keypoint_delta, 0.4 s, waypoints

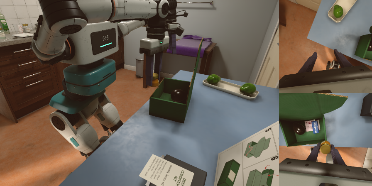R 58 268 601, -1 100 0, -61 -1 -80, 45. L 214 250 1034, 17 99 2, 2 1 -100, 76. Base. Camera 438, 0 48 88, 100 -1 0

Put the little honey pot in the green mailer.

R565545583486499504515500498 L500500500500500500500500500 B500500500
